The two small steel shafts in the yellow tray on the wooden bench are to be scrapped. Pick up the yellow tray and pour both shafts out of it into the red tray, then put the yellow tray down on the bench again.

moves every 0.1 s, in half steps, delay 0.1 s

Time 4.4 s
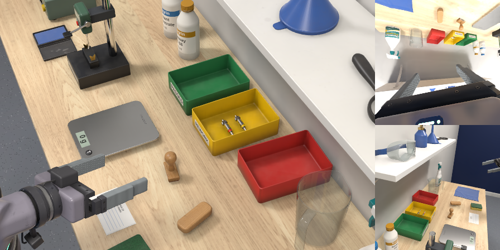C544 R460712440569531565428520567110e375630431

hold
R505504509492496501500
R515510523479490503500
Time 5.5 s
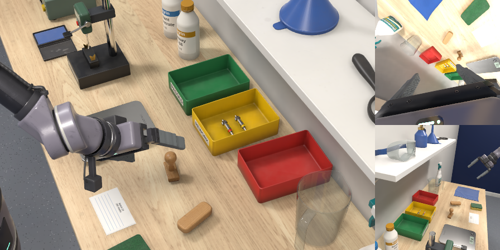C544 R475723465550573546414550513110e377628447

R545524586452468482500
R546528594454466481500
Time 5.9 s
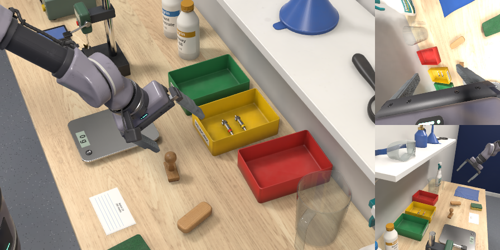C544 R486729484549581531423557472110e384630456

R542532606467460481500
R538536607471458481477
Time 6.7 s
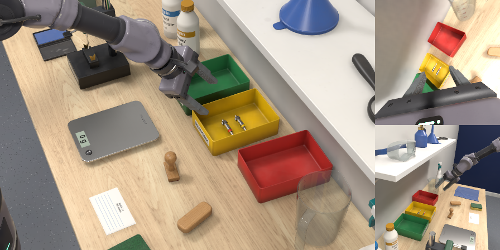C544 R502749531552582524475542412070e405649482

R519566598476460482460
R517568596477460480460
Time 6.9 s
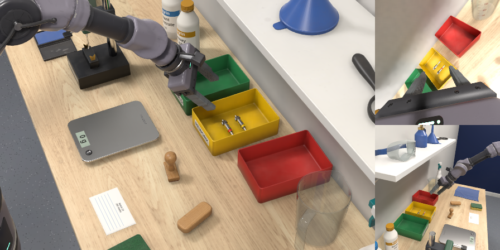C544 R504756542553581524491534406058e410656489

R515570596479460479472
R516572594477462476500
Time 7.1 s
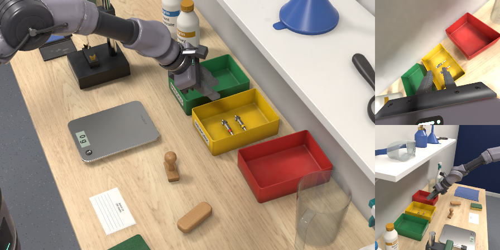C544 R506764553555580525508525403030e412665496

R515570583477464476500
R518562568481468477500
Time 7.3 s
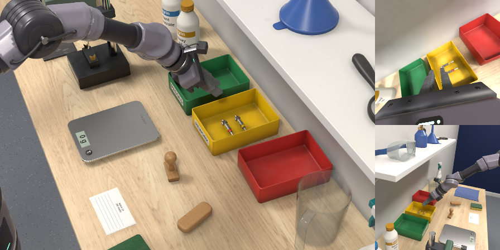C544 R508772563558578526524515404019e414675502

R517546547485476479500
R514530526490484484500
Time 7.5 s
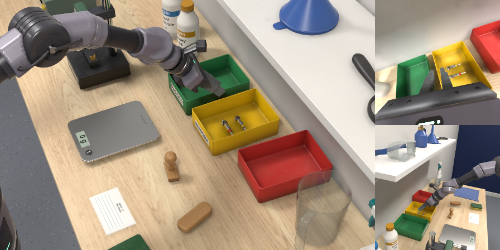C544 R509778569560575527535506407019e415685507

R510516514496490489500
hold
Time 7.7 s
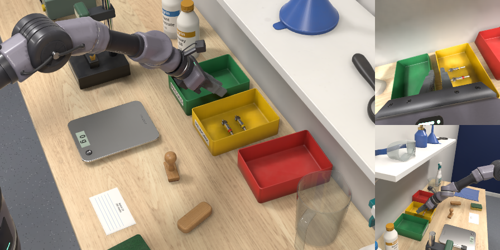C544 R510781572563573528540501408019e415690509

hold
hold
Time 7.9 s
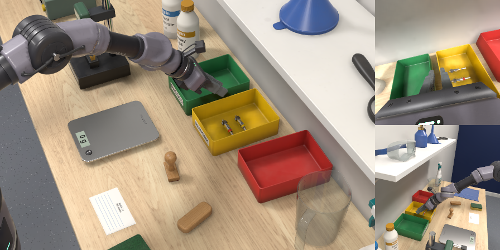C544 R511781572563572528541500409019e415691509

hold
R509518495
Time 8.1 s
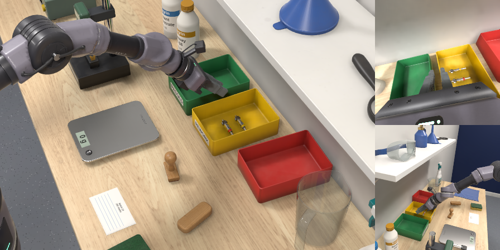C544 R511781572563572528541500409019e415691509

R519536493
R524548500
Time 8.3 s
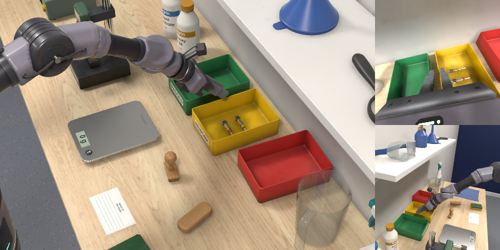C544 R512784572563572528541500409019e416693509

R525554506
R521548507
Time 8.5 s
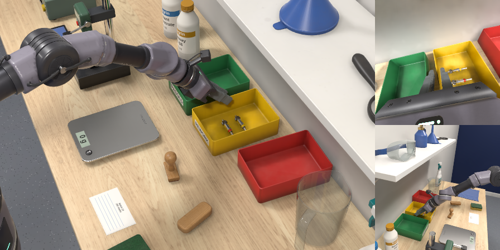C544 R515790572563572528541500409019e417699509

R517538507
R513526506
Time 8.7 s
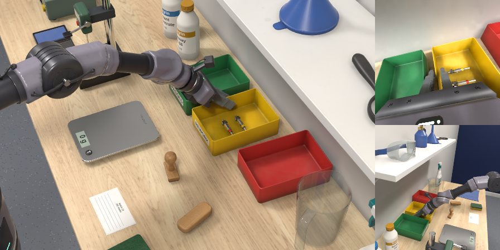C544 R517795573563572528541500409019e418708509

R508514503
R504506503
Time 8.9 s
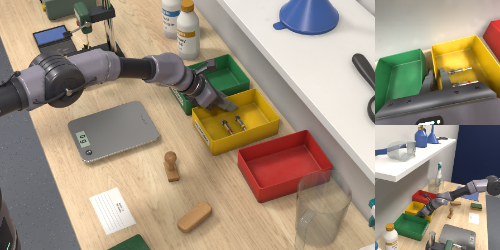C544 R518797573563572528541500409019e418715509

R502502500
hold
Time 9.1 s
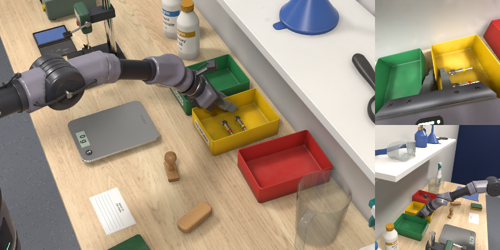C544 R518798573563572528541500409019e418716508

R500500500500500500481
hold
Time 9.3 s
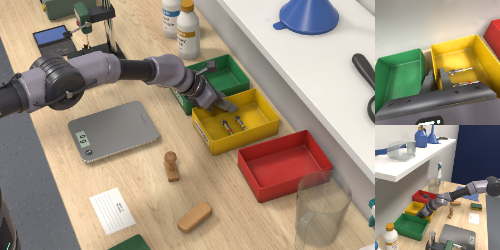C544 R518798573563572528541500409019e418716508

hold
hold
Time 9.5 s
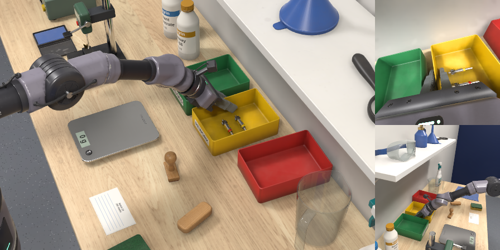C544 R518798573563572528541500409005e418716508

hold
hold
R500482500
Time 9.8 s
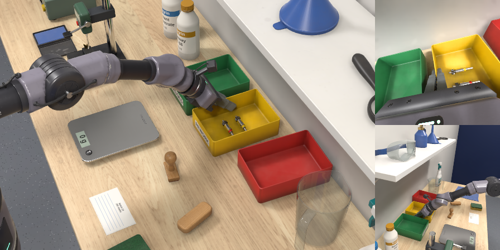C544 R518798573563572528541500409003e418716508

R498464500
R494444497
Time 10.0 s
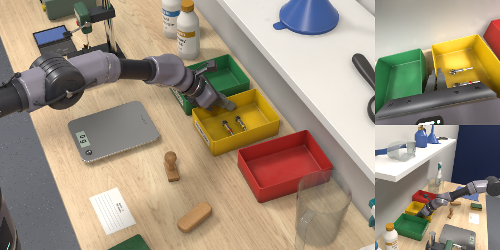C544 R518796573563572529541500409003e418715508

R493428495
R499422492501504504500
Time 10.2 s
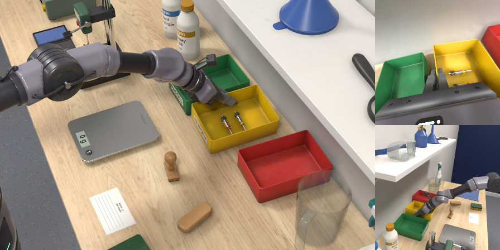C544 R518790573563572529541501409011e418707508

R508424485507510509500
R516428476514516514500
